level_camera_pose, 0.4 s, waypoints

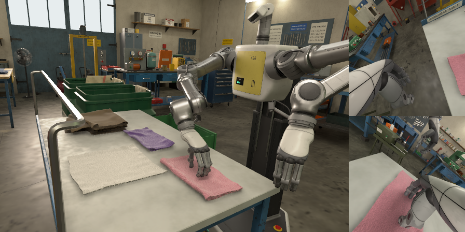R 105 409 772, 1 100 -2, 52 -2 -85, 56, tips 13 15 134, 25 87 135, 7 87 136, -11 88 131. L 308 315 554, 9 98 15, 53 -18 83, 31, tips 15 -27 134, 25 -74 136, 7 -75 136, -11 -75 132. Base. Camera 1236, 1 26 96, 100 -4 0
R526602443501600498552498415056t500500500i500500500m500500500r500500500 L577579389509598515553482583031t500500500i500500500m500500500r500500500 B500500500

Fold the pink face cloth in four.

R526603443501600498553498415057 L577579389509598515553483583031m500501500
